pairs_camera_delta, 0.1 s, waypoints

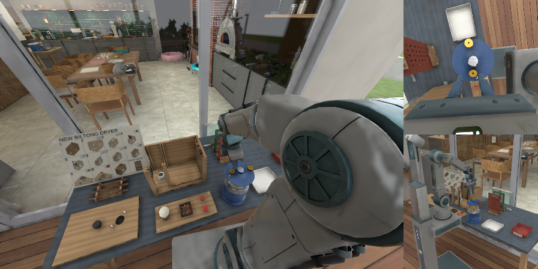R 137 122 604, 19 72 67, 16 65 -75, 36. Base. Camera 758, 0 -76 -65

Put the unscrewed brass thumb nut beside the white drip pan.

position x=-8 y=+4 z=-7 rotation rx=-0.2 ry=+1.5 rz=+0.2 | base forward=+0 left=+0 turn_left=+0.0
